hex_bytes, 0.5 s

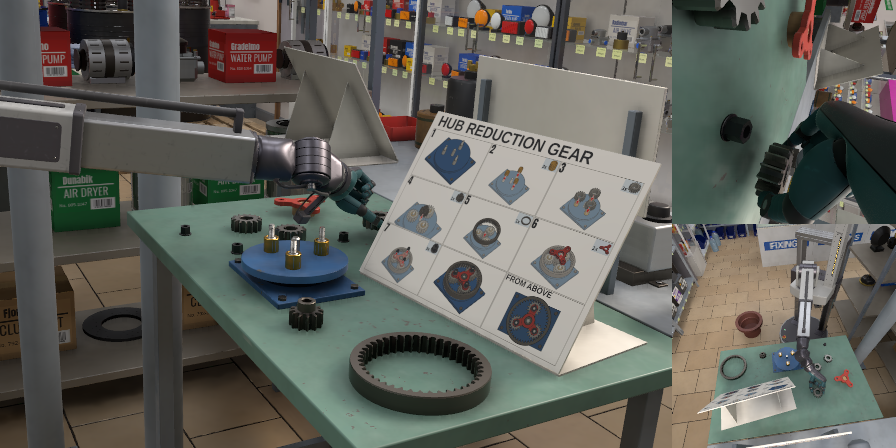R 94 441 1466, 78 60 18, -23 1 97, 26, tips 16 15 122, 15 78 123, 7 33 72, -8 29 66, -17 31 58. Base. Camera 480, 1 30 95, 100 -5 0

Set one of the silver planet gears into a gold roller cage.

6135C542A7D97FD7E9E1E8077F08028008008008018007EC7F77FE7EC8008007F2800800800
